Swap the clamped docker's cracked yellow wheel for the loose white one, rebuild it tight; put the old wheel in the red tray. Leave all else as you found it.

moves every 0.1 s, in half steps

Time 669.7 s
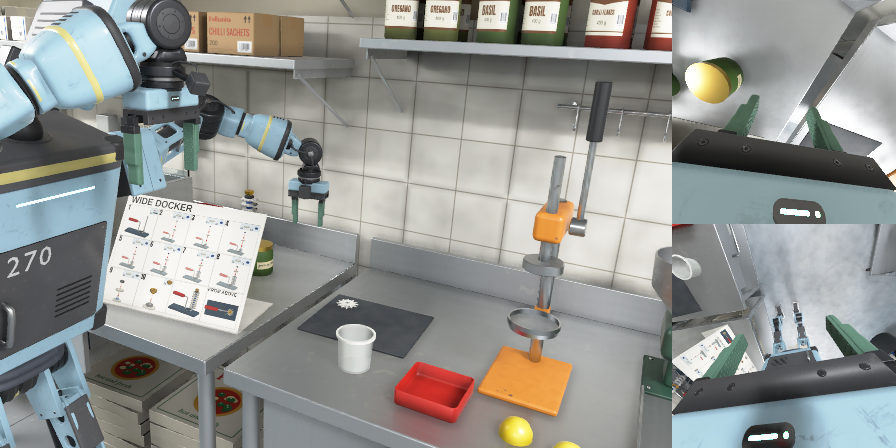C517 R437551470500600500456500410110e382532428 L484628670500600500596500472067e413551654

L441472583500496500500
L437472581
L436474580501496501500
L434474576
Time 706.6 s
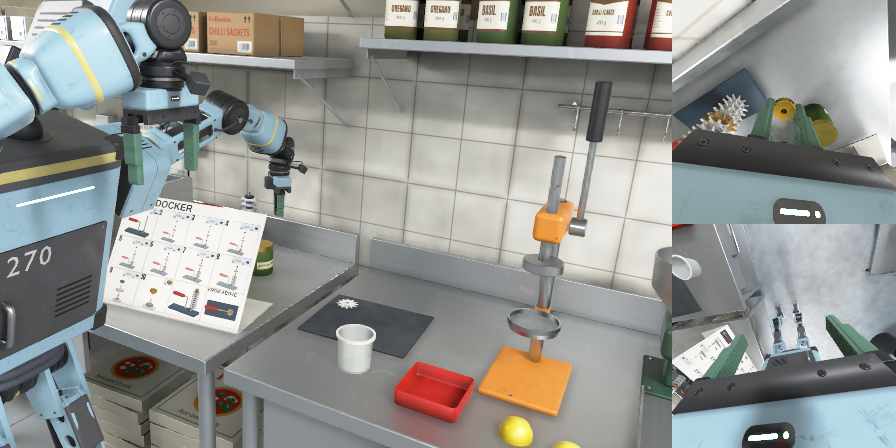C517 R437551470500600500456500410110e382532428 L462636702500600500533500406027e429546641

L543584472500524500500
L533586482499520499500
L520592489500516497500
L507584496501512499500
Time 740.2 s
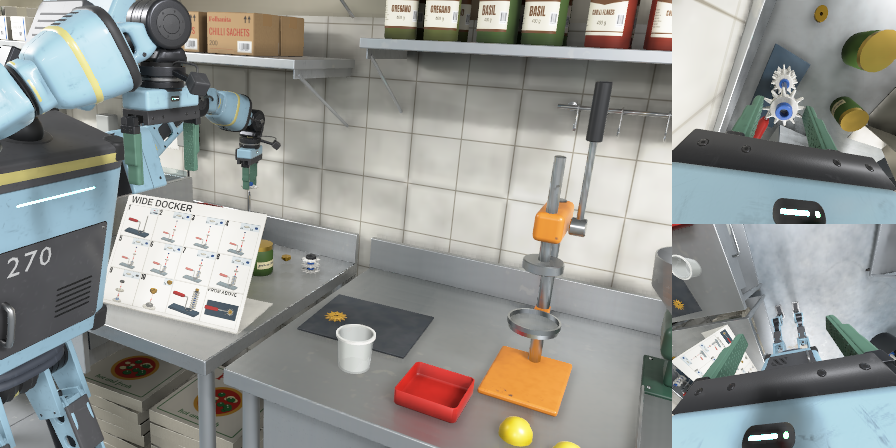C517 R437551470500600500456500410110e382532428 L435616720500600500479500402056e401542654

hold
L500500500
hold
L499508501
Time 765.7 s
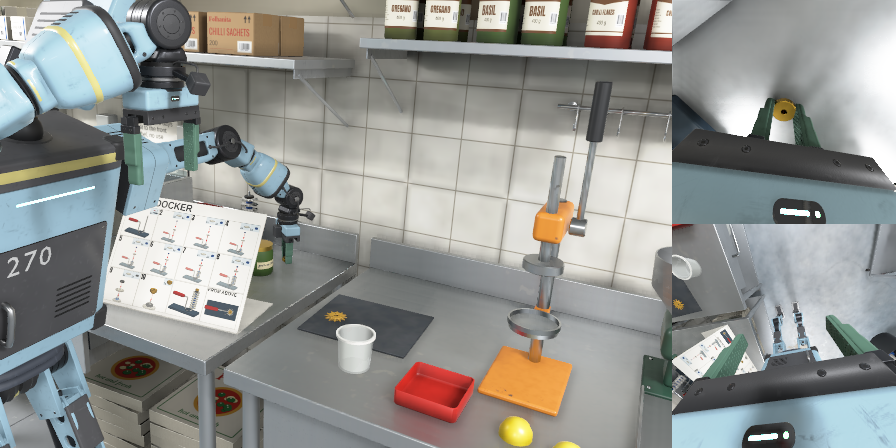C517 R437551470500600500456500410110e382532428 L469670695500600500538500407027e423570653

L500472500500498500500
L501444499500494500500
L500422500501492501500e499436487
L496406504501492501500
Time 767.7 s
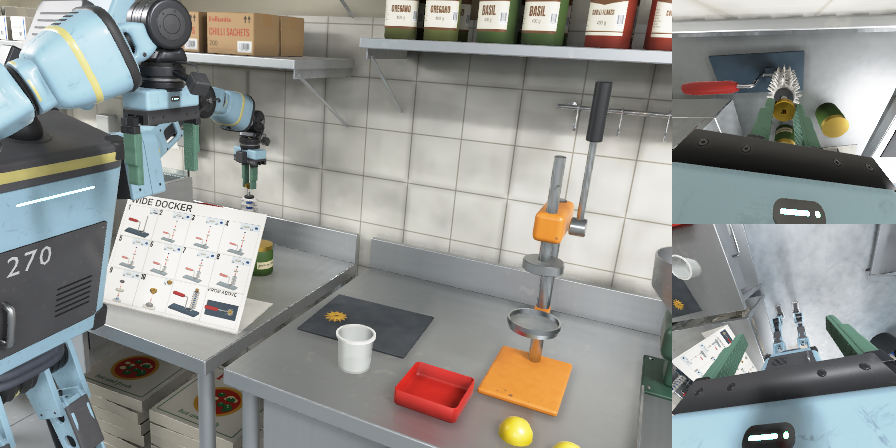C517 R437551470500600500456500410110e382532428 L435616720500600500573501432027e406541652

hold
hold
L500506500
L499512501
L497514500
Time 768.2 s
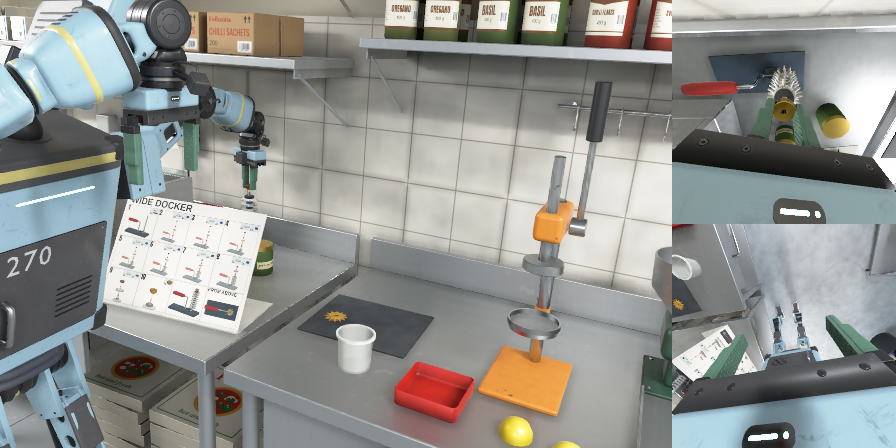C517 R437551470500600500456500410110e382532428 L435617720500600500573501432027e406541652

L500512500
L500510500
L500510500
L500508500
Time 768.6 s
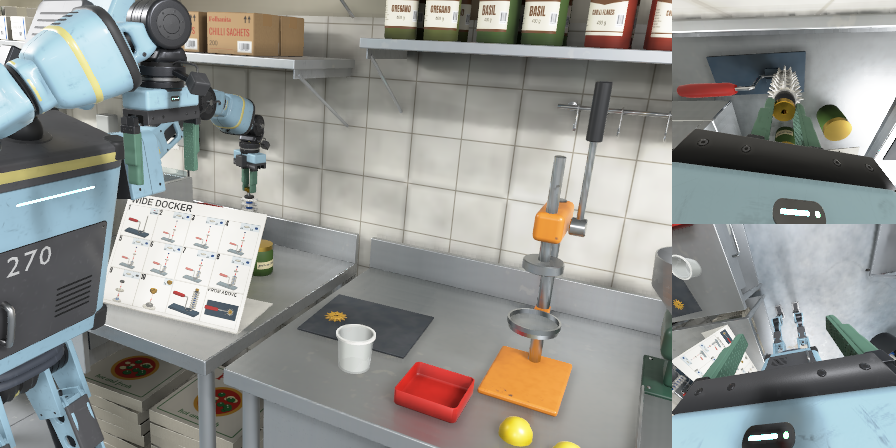C517 R437551470500600500456500410110e382532428 L435620720500600500573501432027e406542653

L500508500
hold
hold
L500500500500522500500
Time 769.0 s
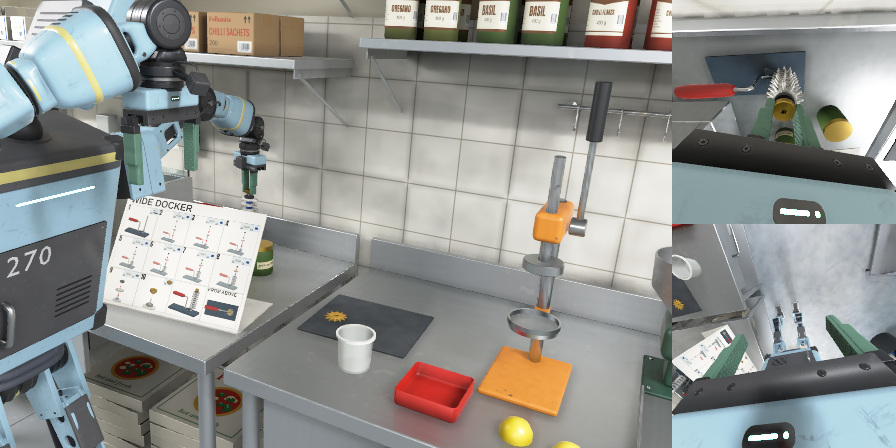C517 R437551470500600500456500410110e382532428 L435620720500600500573500432027e406542653

L500500500500548500500
L500500500500576500500
L500500500499596501500
L500500500499604501500
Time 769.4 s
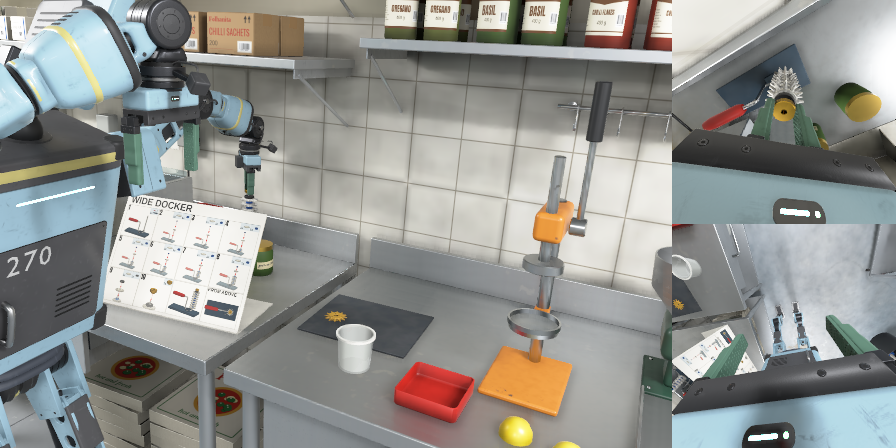C517 R437551470500600500456500410110e382532428 L435621720500600500529500404027e403543654

L500500500499606501500
L500500500499608501500
L500500500499606501500e474510511
L501500499499606501500
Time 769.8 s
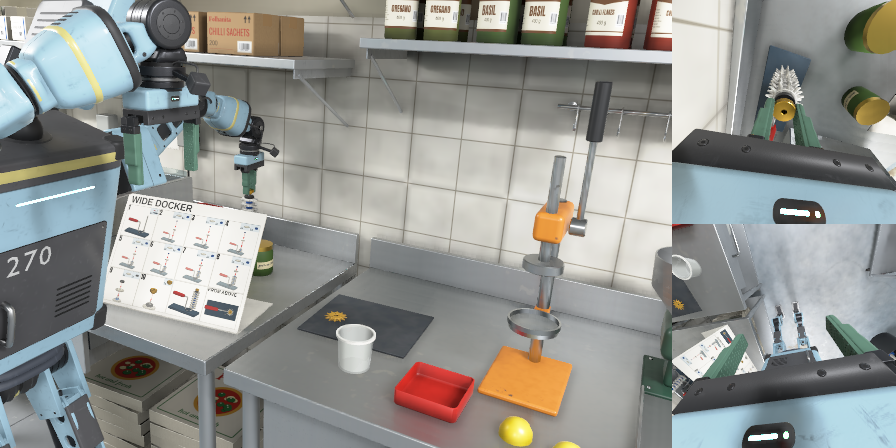C517 R437551470500600500456500410110e382532428 L435621720500600501452501412027e398544656

L501500499497606503500
L501500499497606503500
L501500499499606501500
L501500499499608501500
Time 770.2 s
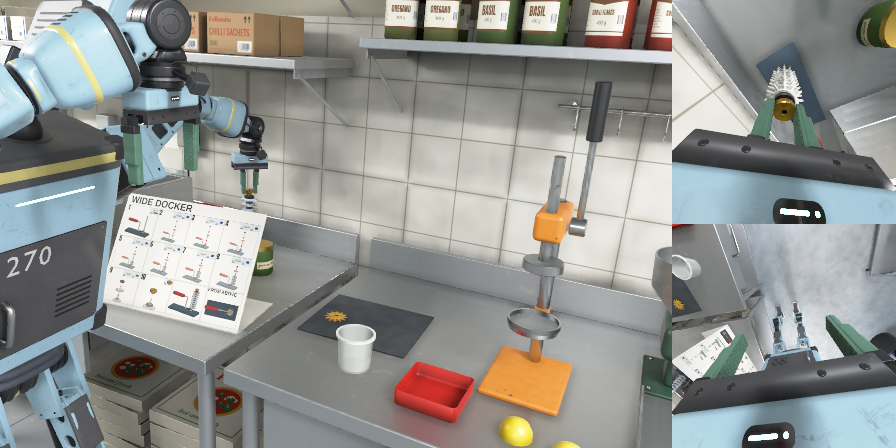C517 R437551470500600500456500410110e382532428 L435621720500600501404500473027e394546658

L501500499497606503500
L501500499497606503500
L501500499497606503500
L501500499499608501500e482518510
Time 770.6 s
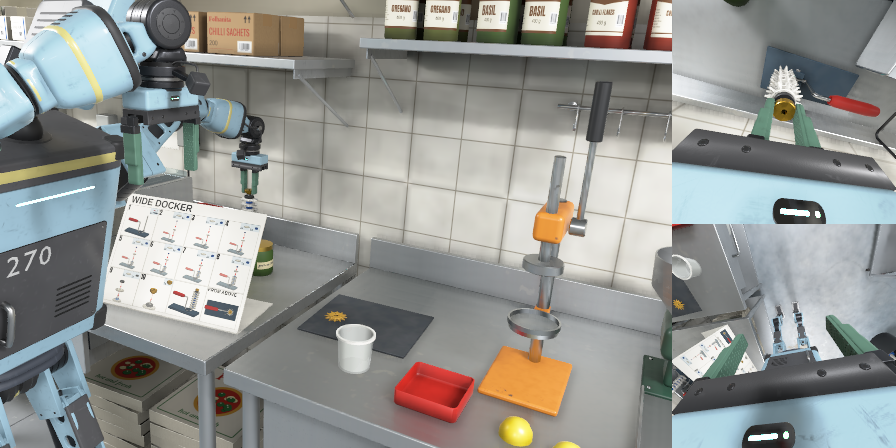C517 R437551470500600500456500410110e382532428 L435621720500600500413500550027e391549659

L501500499499608501500
L501500499499606501500
L501502499499606501500
L501502499499608501500
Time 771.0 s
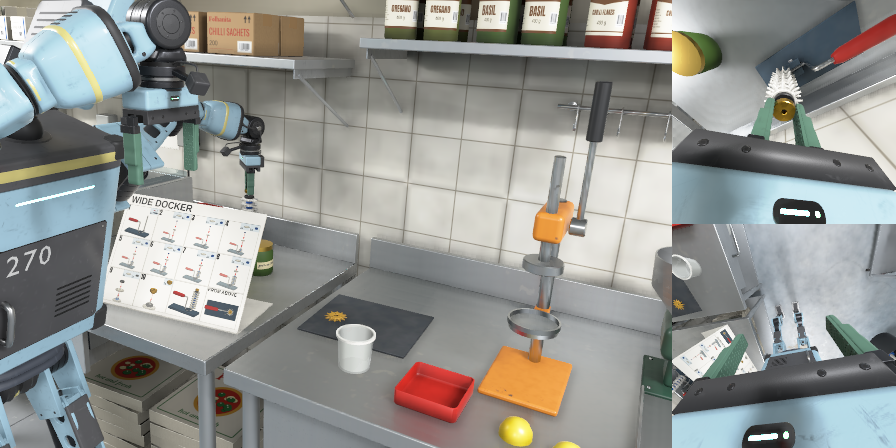C517 R437551470500600500456500410110e382532428 L435621720500600501476499597027e388552661

L501502499499606501500
L501502499499606501500
L501502499497608503500
L501502499497608503500
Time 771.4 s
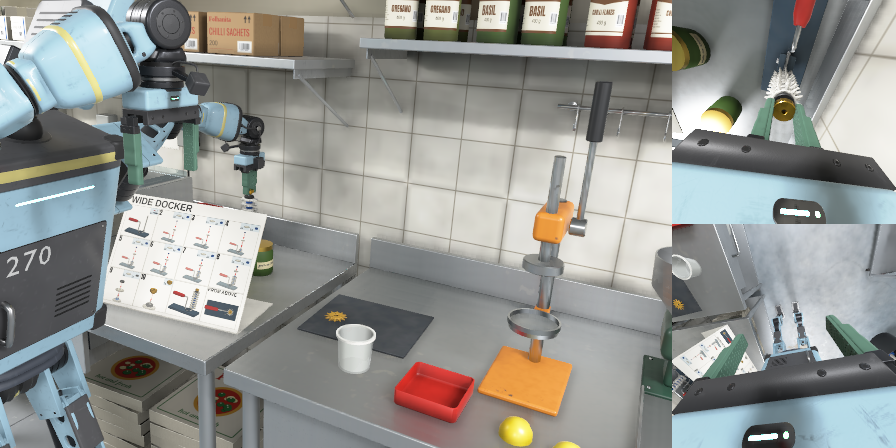C517 R436551470500600500456500410110e382532428 L435621720500600501553499585027e386554662

L501502499497608503500e491520503
L501502499499606501500
L501502499496602501500
L501502499497586503500
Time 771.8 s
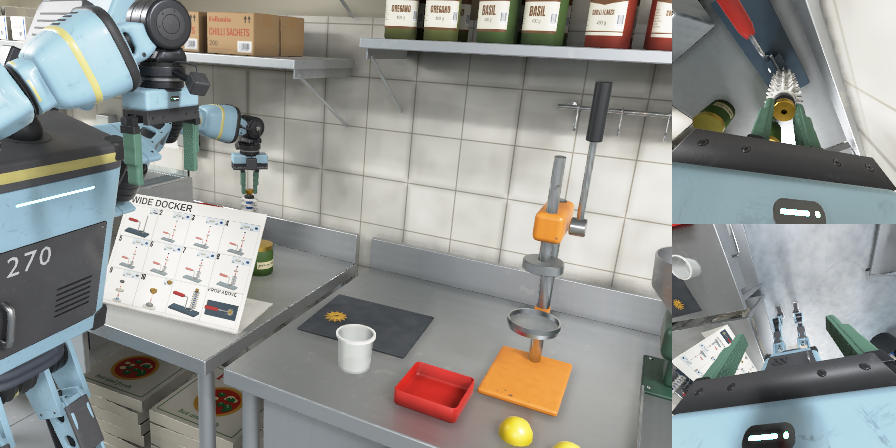C517 R436551470500600500456500410110e382532428 L435621720500600501597500522027e384557663

L501500499499562501500
L501500499499534501500
hold
hold
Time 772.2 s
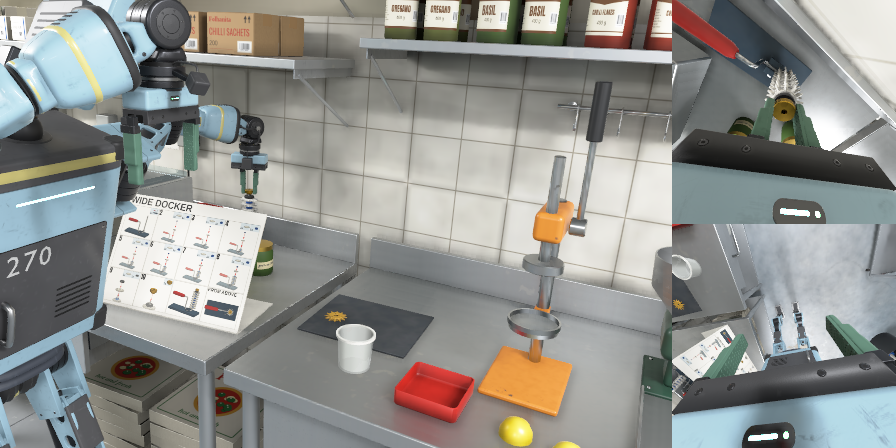C517 R437551470500600500456500410110e382532428 L435621720500600500600500493027e384558663

hold
L501502499500500500511
hold
hold
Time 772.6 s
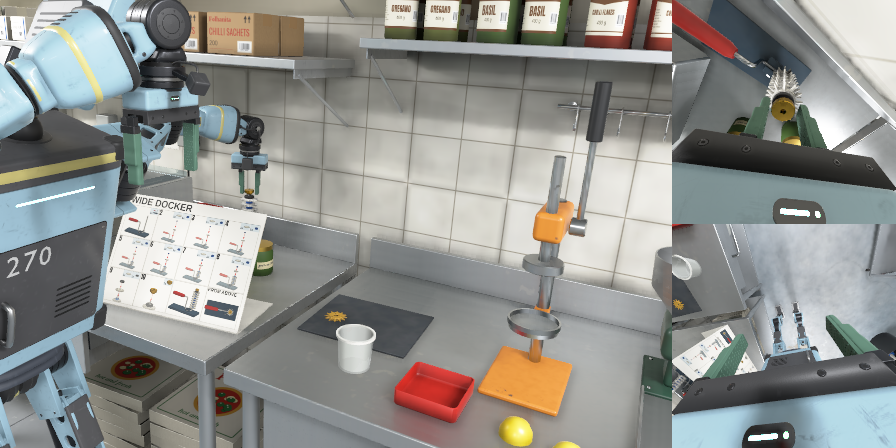C517 R437551470500600500456500410110e382532428 L435621720500600501600500492038e384558663

hold
L499500501500486500500
L499500501500466500500
L500500500500440500500
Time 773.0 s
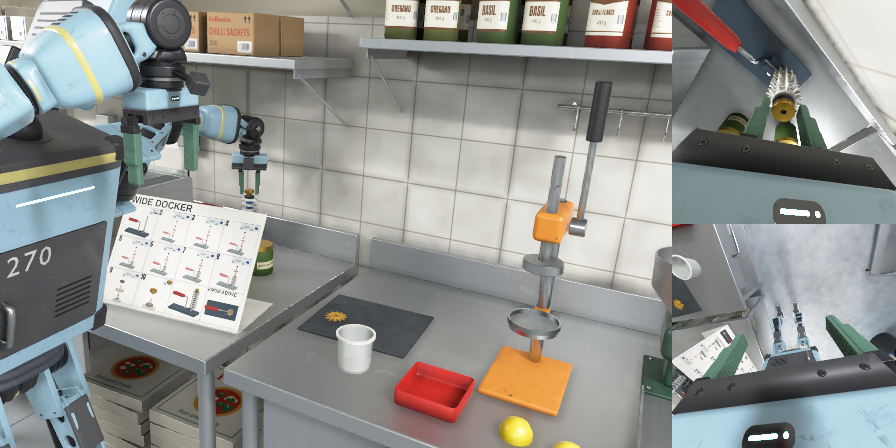C517 R437551470500600500456500410110e382532428 L435621720500600500600500509038e384558663

L500500500500416500500
L500500500501400499500
L500500500501396499500
L500498500501396499500e504492499
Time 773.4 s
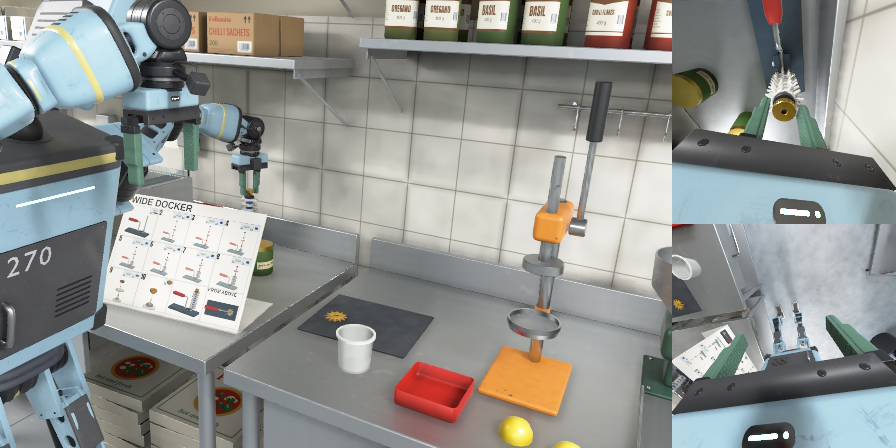C517 R437551470500600500456500410110e382532428 L435621720500600500568500574038e386555662

L500498500501396499500
L500500500501394499500
L499500501500394500500
L500500500500396500500
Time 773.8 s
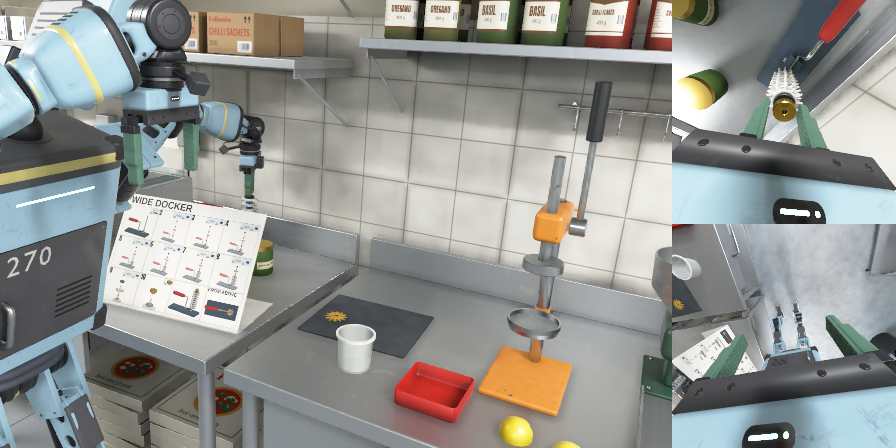C517 R437551470500600500456500410110e382532428 L435621720500600500495500600038e387553661

L500500500501396499500
L500500500501394499500
L500500500501394499500
L500500500501396499500
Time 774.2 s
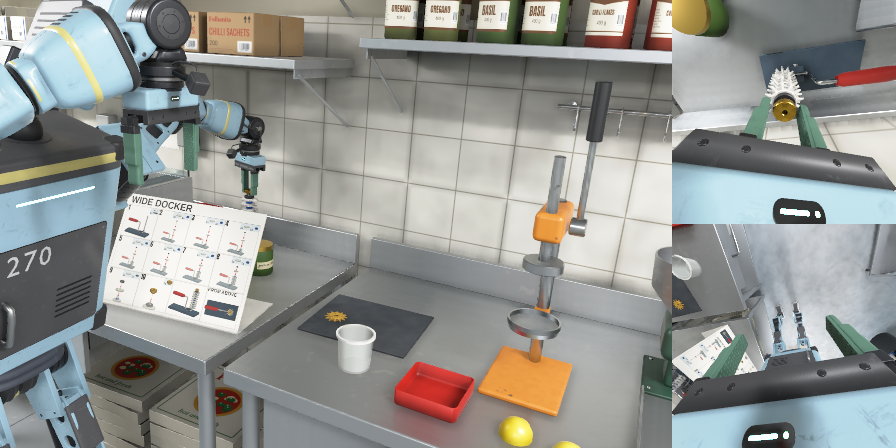C517 R437551470500600500456500410110e382532428 L435621720500600500426500567038e390550660

L500500500500396500500e510492496
L500500500500396500500
L500500500501396499500
L500500500501394499500
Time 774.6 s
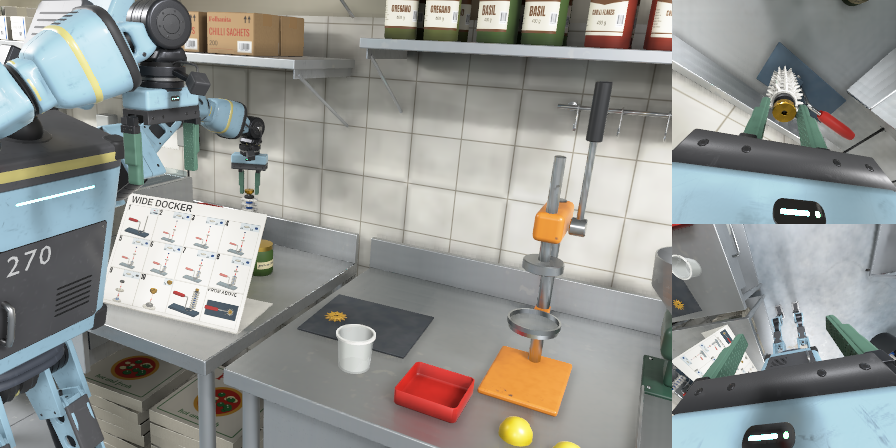C517 R437551470500600500456500410110e382532428 L435621720500600500400500496038e393547659

L500500500501394499500
L500500500500396500500
L500500500500396500500
L499500501501394499500
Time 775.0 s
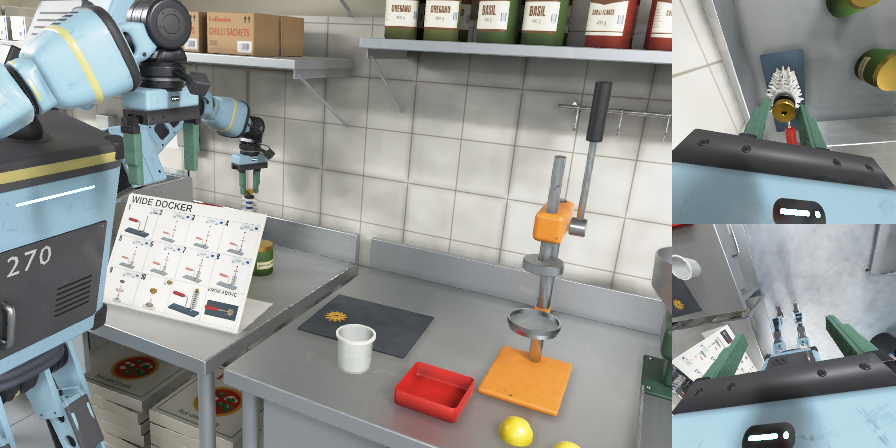C517 R437551470500600500456500410110e382532428 L435621720500600500433500426038e397545657

L499500499501396499500
L499500499500408500500
L500500500500428500500e510500496
L501500501500454500500
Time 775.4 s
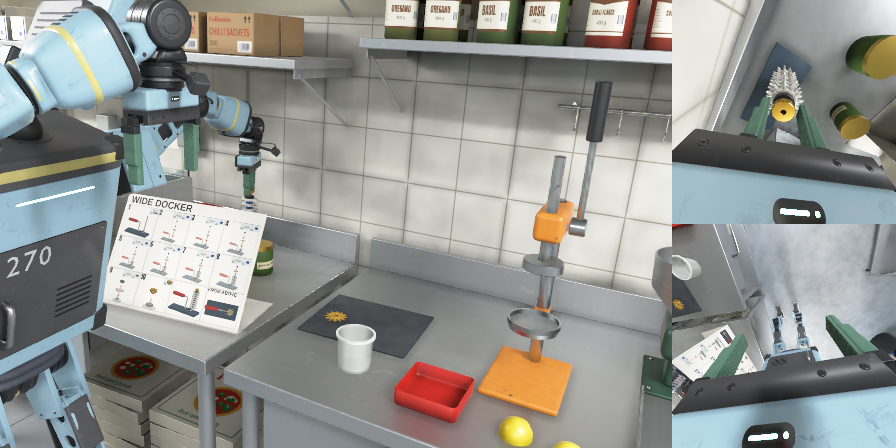C517 R437552469500600500456500410110e382532428 L435621720500600500489500401038e400543655

L500500500500480500500
hold
L500500500
L500500500500502500462
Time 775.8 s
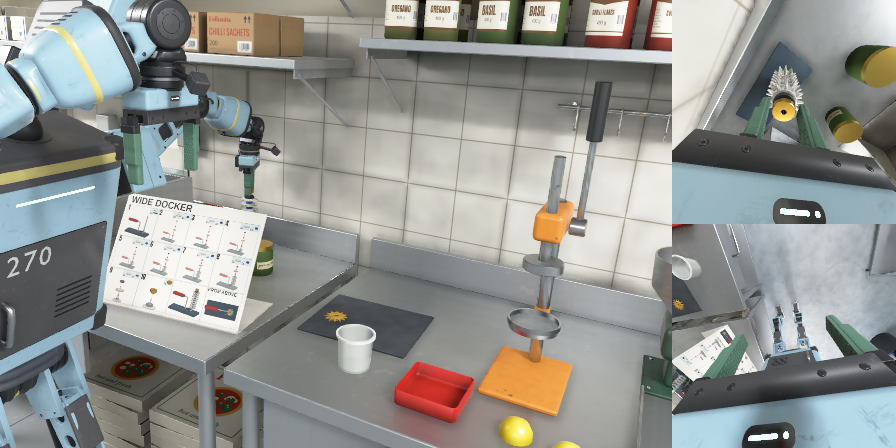C517 R437551470500600500456500410110e382532428 L435621720500600500493500400036e401544655

L500500500
hold
hold
L500500500500512500500
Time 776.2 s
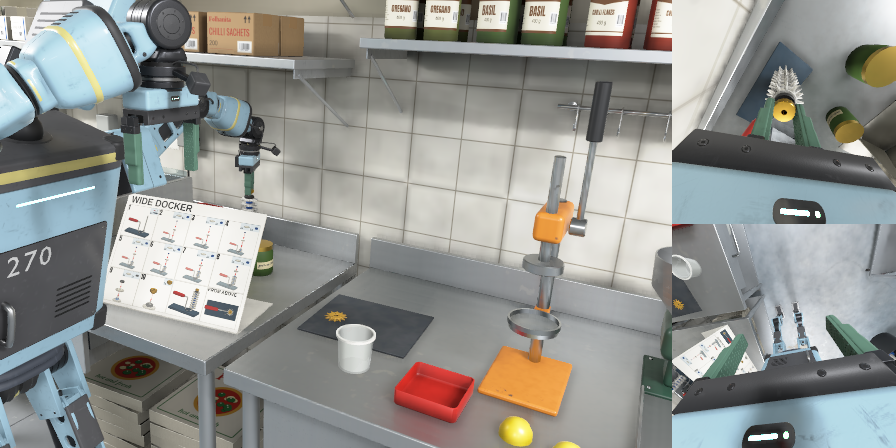C517 R437551470500600500456500410110e382532428 L435621720500600500492500400027e401544655

L500500500500532500500
L500500500500560500500
L500500500499586501500
L501500499499600501500
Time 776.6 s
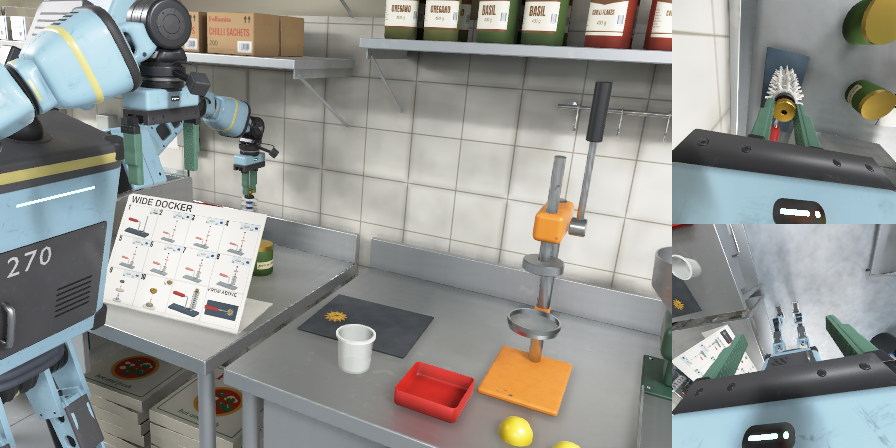C517 R437551470500600500456500410110e382532428 L435621720500600501445501417027e398544656

L501500499499606501500
L501500499499606501500
L500500500499606501500
L501500499497606503500
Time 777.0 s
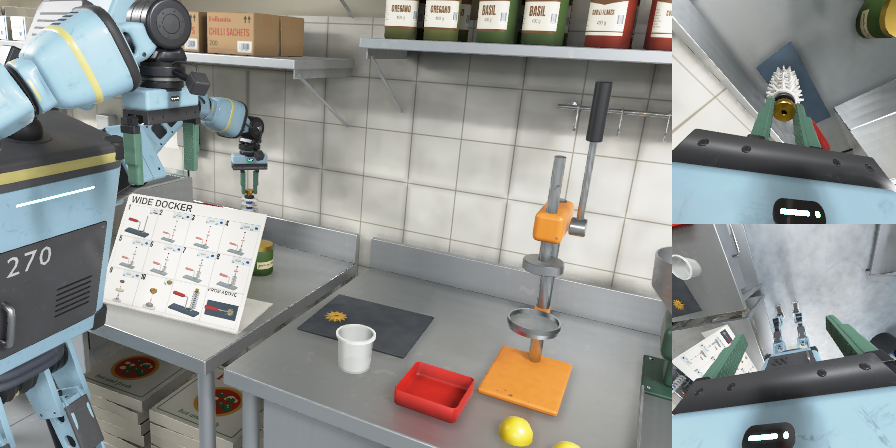C517 R437551470500600500456500410110e382532428 L435621720501600501402501481027e394546658

L501500499497606503500e482518510
L501500499499606501500
L501500499499604501500
L501500499499606501500
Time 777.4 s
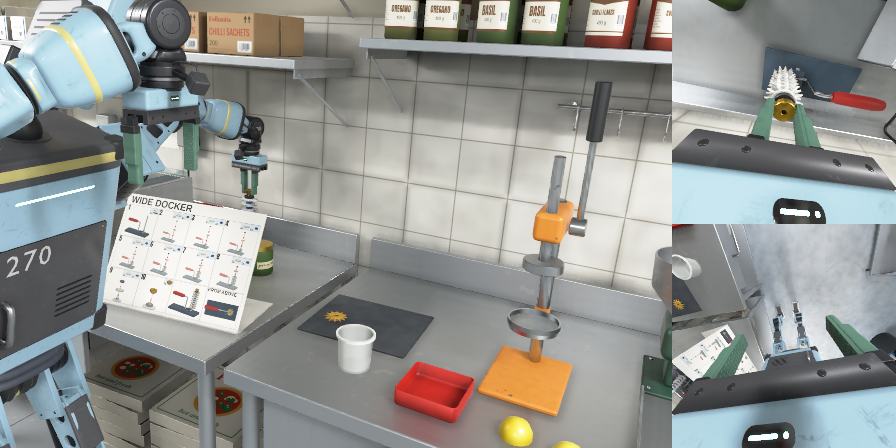C517 R437551470500600500456500410110e382532428 L435621720500600500417500556027e390549660

L501500499499606501500
L501500499500606503500
L501500499500606503500
L501500499499606501500
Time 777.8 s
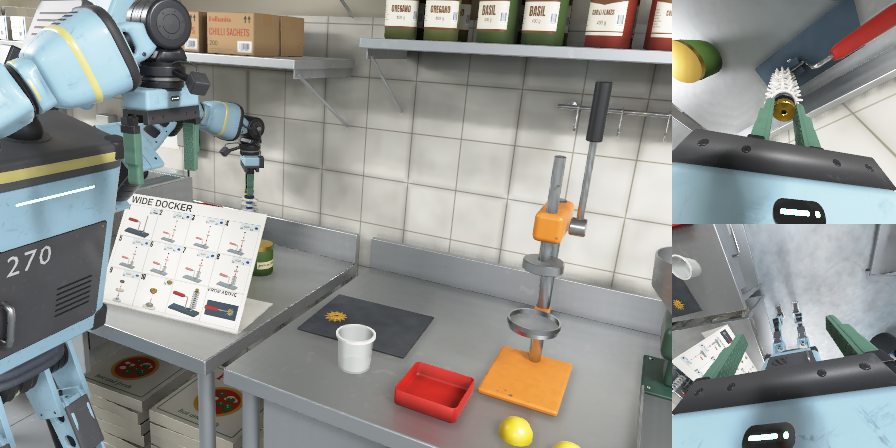C517 R437551470500600500456500410110e382532428 L435621720500600501483499598027e388551661

L501500499499606501500
L501500499499606501500e490520507
L501500499499606501500
L501500499499606501500
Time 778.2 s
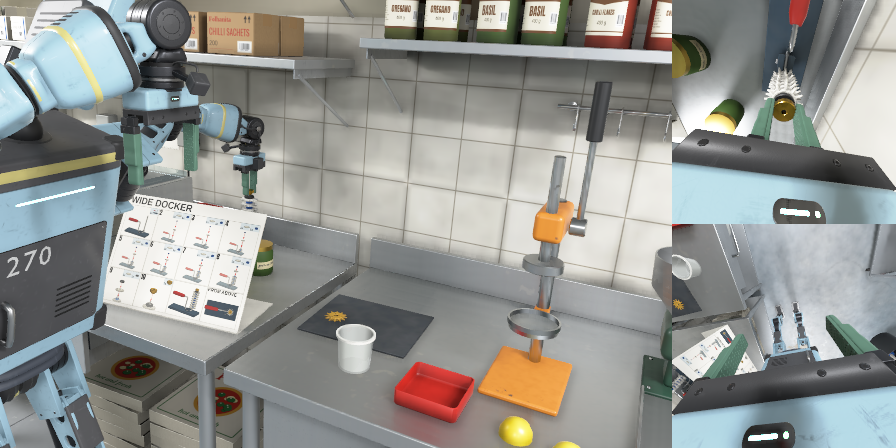C517 R436551470500600500456500410110e382532428 L435621720500600501558499581027e386555662

L501500499499606501500
L501500499499606501500
L501500499497606503500
L501500499499606504500
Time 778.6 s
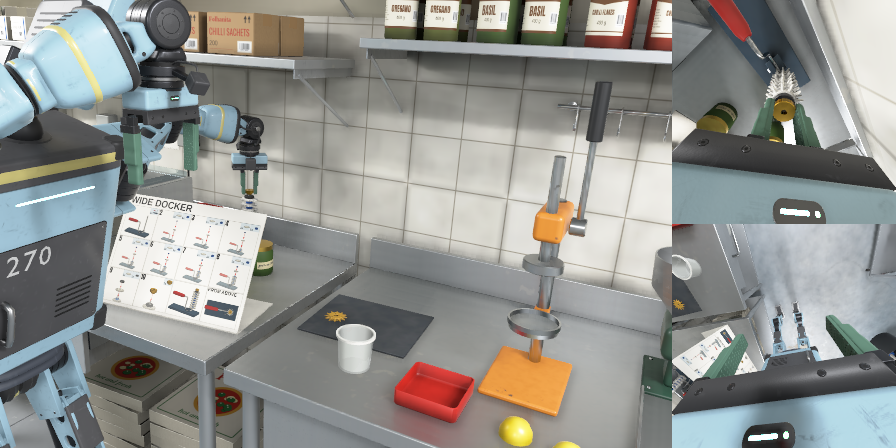C517 R436551470500600500456500410110e382532428 L435621720500600500599500516027e384557663

L501500499500606503500
L501500499499594501500
L501500499499574501500e499516504
L501500499500546503500
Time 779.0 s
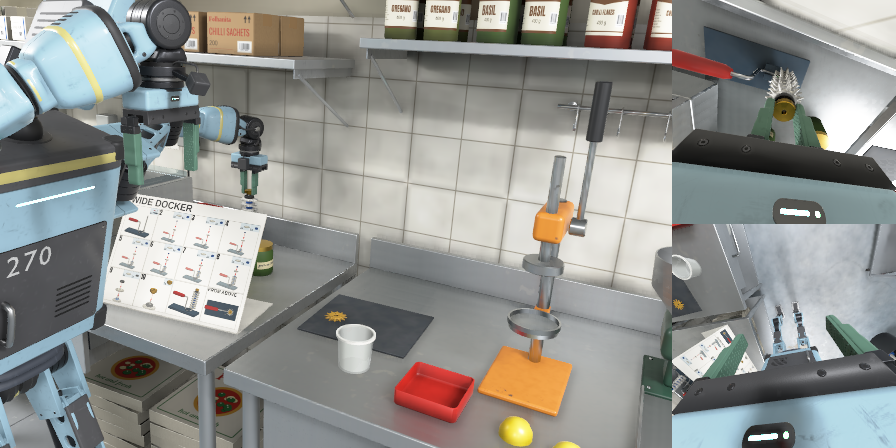C517 R437551470500600500456500410110e382532428 L435621720501600501589500455027e383559663

L501500499500520503500
hold
hold
L501500499500500500511
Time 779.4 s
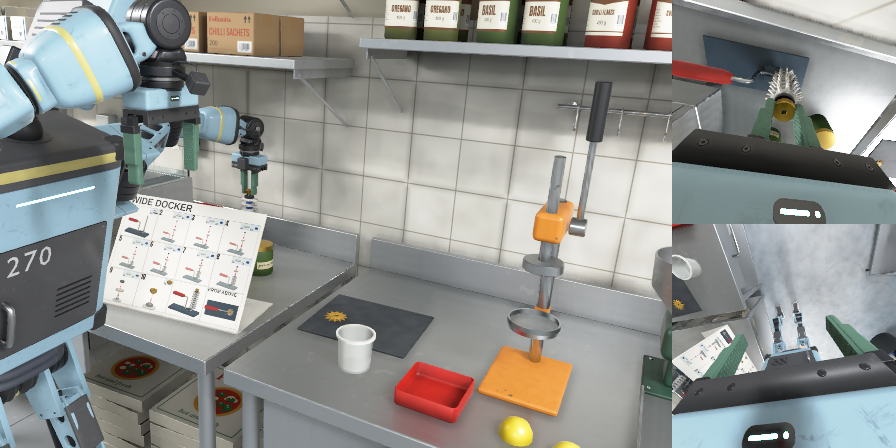C517 R437551470500600500456500410110e382532428 L435621720500600500587500451027e383560663

hold
hold
hold
L500500500499496501500
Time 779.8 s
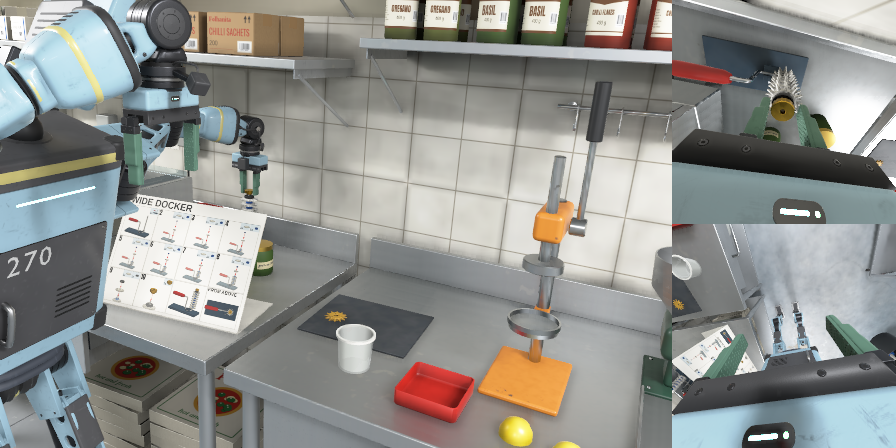C517 R437551470500600500456500410110e382532428 L435621720500600500587500451038e383560663

L500500500500478500500
L501500501500454500500
L499500501501428501500
L500502500501406499500
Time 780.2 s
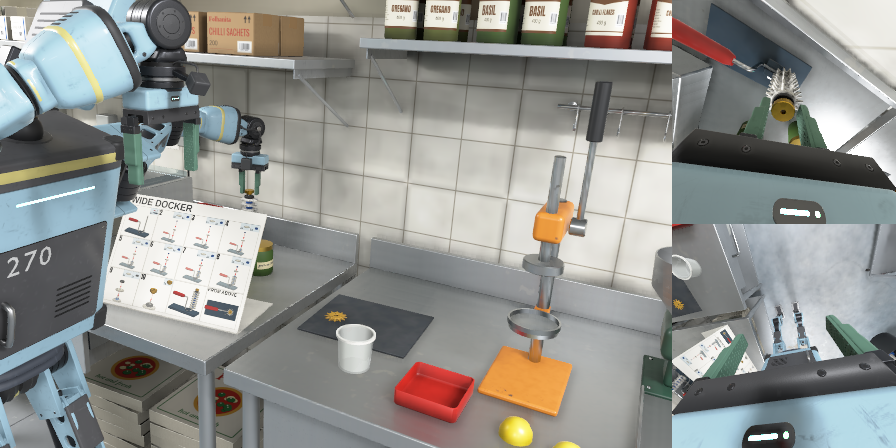C517 R437551470500600500456500410110e382532428 L435621720500600500600501490038e384559663

L500502500501396499500
L500500500501396499500
L500500500501396499500
L500498500501396499500
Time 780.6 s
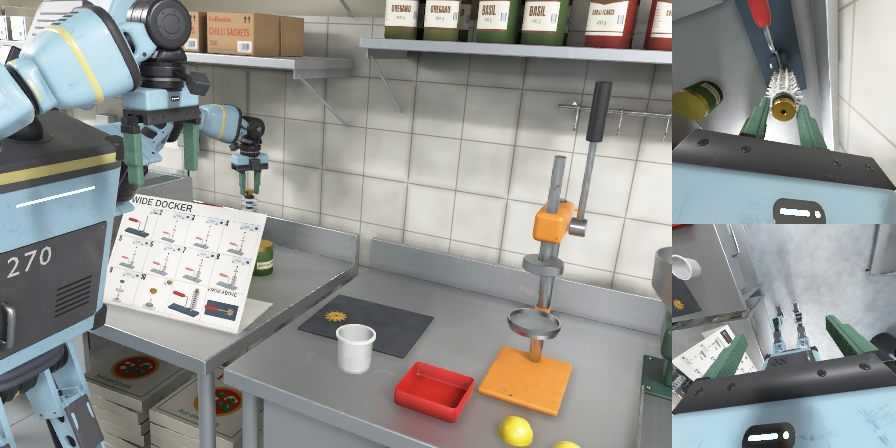C517 R437551470500600500456500410110e382532428 L435621720500600501578500563038e385556662

L499498501500396500500e504494496
L499500501501396499500
L500502500501396499500
L500500500501394499500
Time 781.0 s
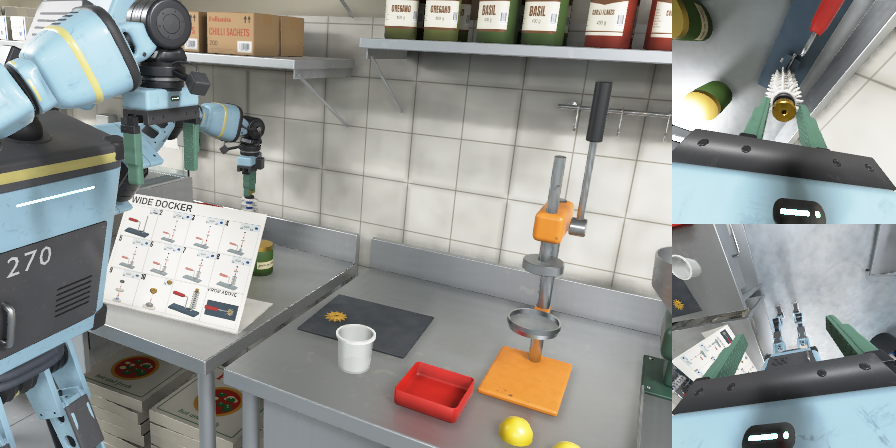C517 R437551470500600500456500410110e382532428 L435621720500600500510500599038e387554662

L500500500501394499500
L500500500501396499500
L500500500501396499500
L500500500501396499500
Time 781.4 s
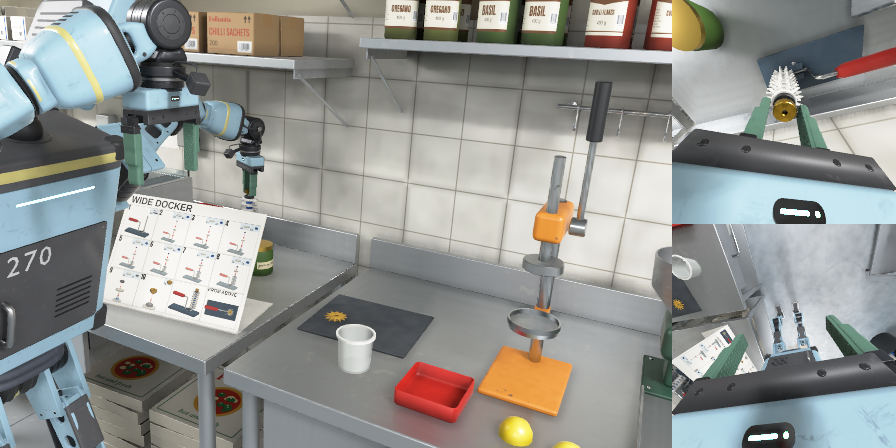C517 R437551470500600500456500410110e382532428 L435621720500600501437499578038e389551660

L500500500501394499500
L500498500500394500500
L500498500500396500500e511494494
L500500500501396499500
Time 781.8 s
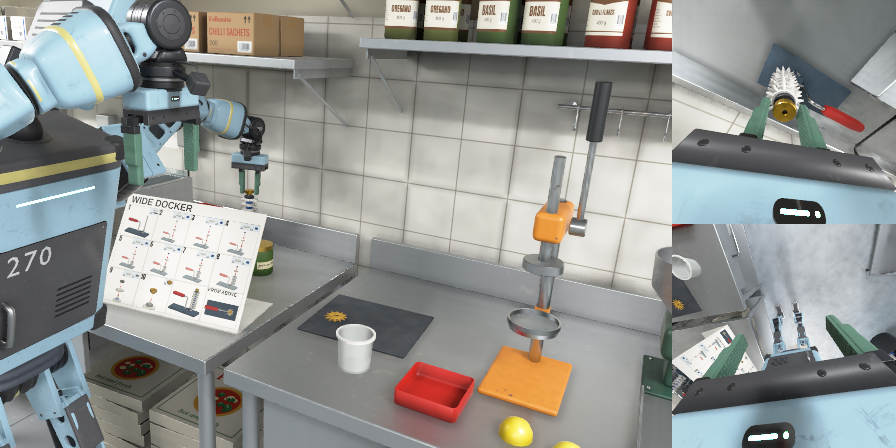C517 R437551470500600500456500410110e382532428 L435621720499600500401499510038e392548659

L499502499501396499500
L497500500501396499500
L500500500501396499500
L500500500501396499500
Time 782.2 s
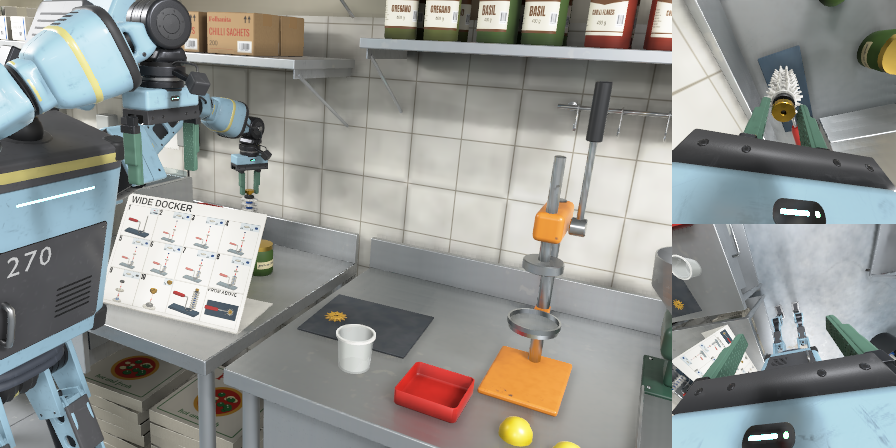C517 R437551470500600500456500410110e382532428 L435621720500600501423500437038e395546657

L500500500500394500500
L500500500500396500500
L500500500501396499500
L500500500501398499500
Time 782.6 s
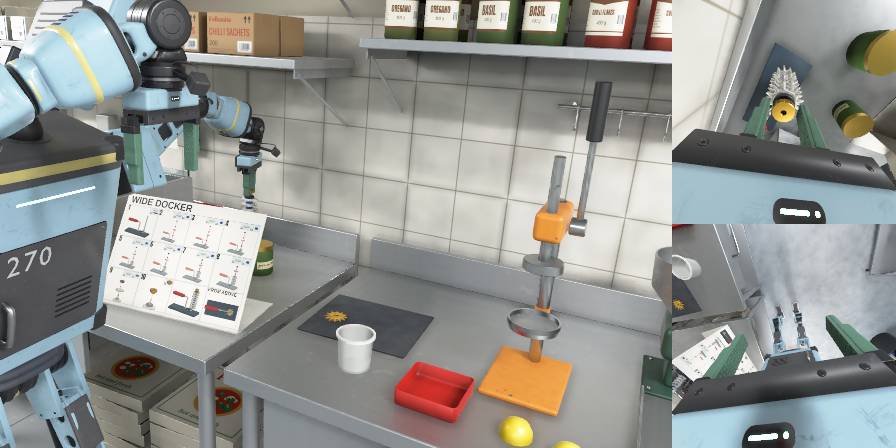C517 R437551470500600500456500410110e382532428 L435621720500600501490501401038e400544655

L500500500501418499500
L500500500500440500500e506500497
L500500500500468500500
hold
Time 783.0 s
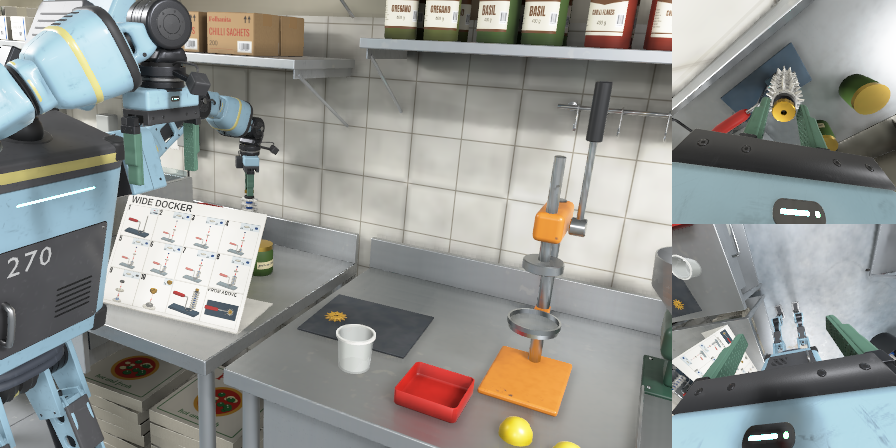C517 R437551470500600500456500410110e382532428 L435621720500600501527501404038e402543655

hold
L500500500500500500462
hold
hold
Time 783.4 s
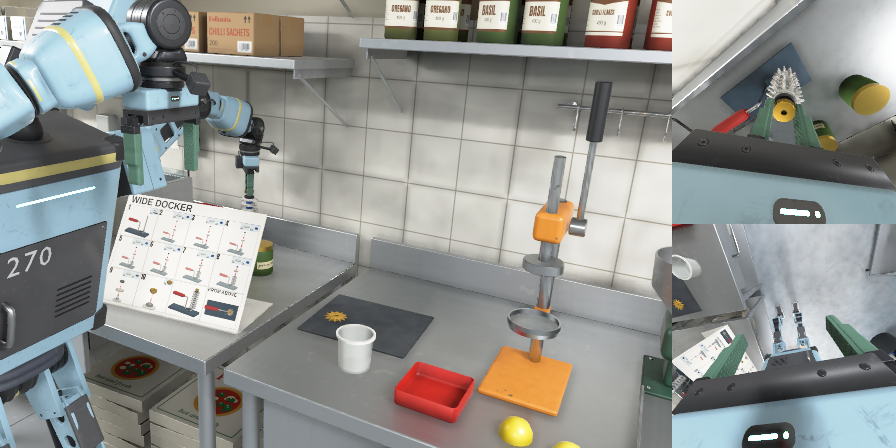C517 R437551470500600500456500410110e382532428 L435621720500600501527501404027e402543654

hold
L500500500500504500500
L500500500500522500500
L500500500500546500500
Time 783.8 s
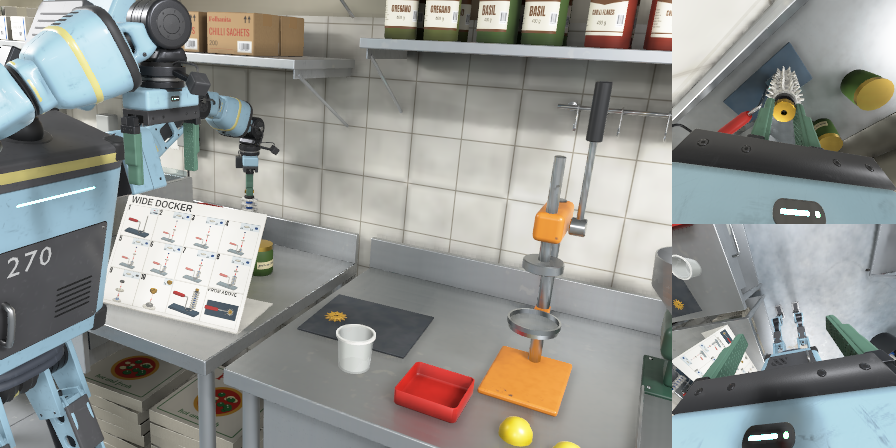C517 R437551470500600500456500410110e382532428 L435621720500600501516501401027e402543655

L500500500499574501500
L500500500499592501500
L500500500499602501500
L500500500499604501500
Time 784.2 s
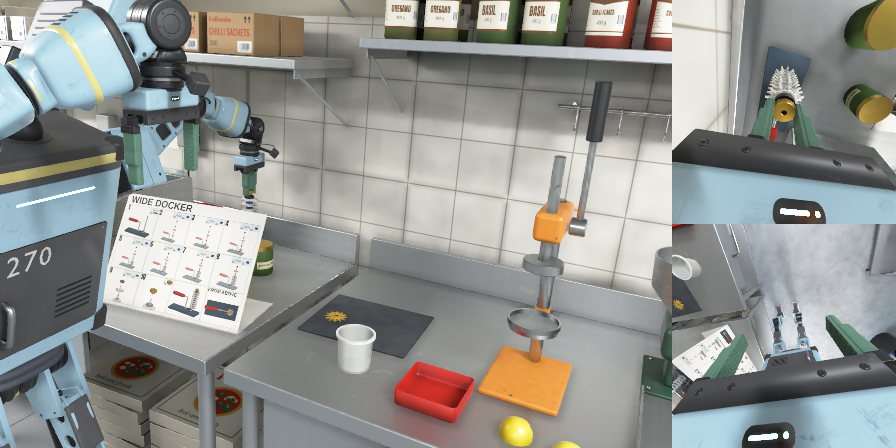C517 R437551470500600500456500410110e382532428 L435621720500600501449501414027e398544656

L500500500499604501500
L501500499499606501500
L501500499497604503500
L501500499497604503500e480518511
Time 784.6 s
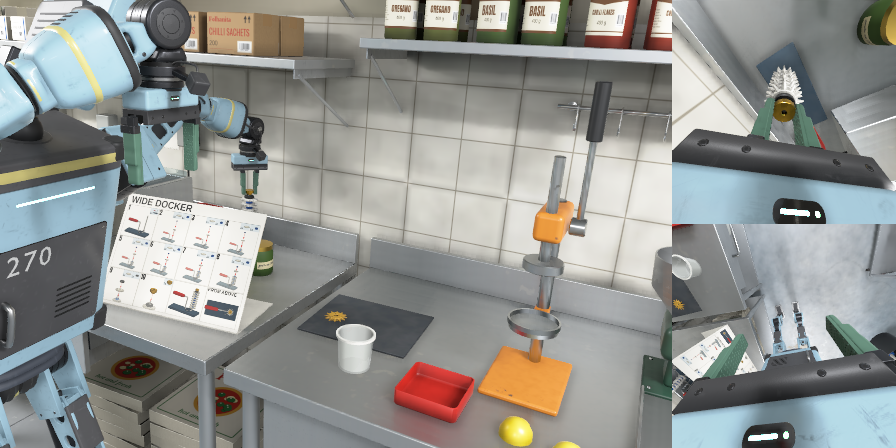C517 R437551470500600500456500410110e382532428 L435621720500600501403500475027e394546658

L500500500499604501500
L500500500499606501500
L501500499499606501500
L501500499500604503500
